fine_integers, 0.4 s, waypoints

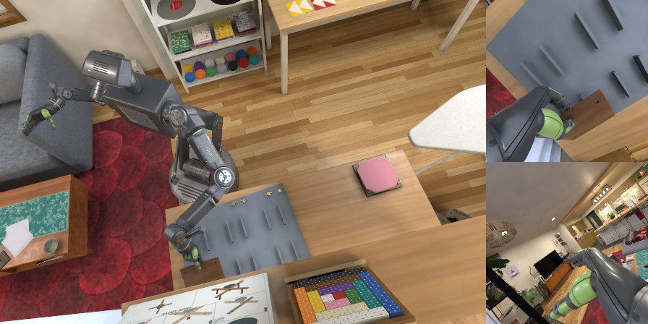R 317 -397 1211, 79 61 -8, 60 -73 32, 96, tips 15 -12 123, 21 106 124, 4 106 125, -13 107 122, -28 104 102. L 574 485 953, 66 57 -50, 38 32 87, 6, tips 16 -38 123, 23 -59 124, 6 -59 123, -10 -43 56, -22 -42 51. Base. Camera 516 853 2226, -32 -27 -91, -38 91 -14
31681,-39730,121068,-18955,-10245,-19671,9600,1494,-1203,12307,2112,10564,12424,394,10633,12532,-1255,10668,12163,-2816,10436,10223,57381,48543,95323,10121,21881,12712,612,1584,-3757,12307,2314,-5884,12391,620,-5856,12340,-1009,-4318,5576,-2189,-4176,5106,0,0,0

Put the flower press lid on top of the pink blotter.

31626,-39749,121077,-18943,-10243,-19684,9600,1492,-1200,12307,2112,10562,12425,393,10631,12533,-1256,10666,12164,-2816,10434,10224,53756,48802,100956,10511,20745,13003,0,1928,-6811,10729,2109,-4702,11936,535,-4653,11739,-1021,-4347,5551,-2133,-4105,5132,8,35,2
